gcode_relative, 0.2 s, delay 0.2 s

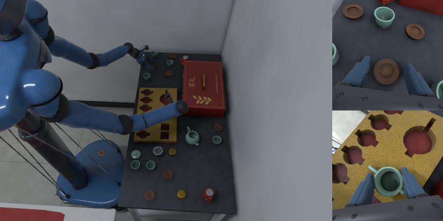R 571 -56 77, -21 54 -82, 93 37 0, 57. L 651 399 24, 65 -29 -71, -40 -92 0, 72. Base. Camera 275 -839 1313, 20 53 -82, 93 -37 -1

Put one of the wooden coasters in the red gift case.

T1 G91 G1 X0.0 Y0.0 Z0.0 A0.0 B0.0 C0.0 S71.8
T2 G91 G1 X0.3 Y0.1 Z0.4 A0.0 B0.0 C0.0 S15.3
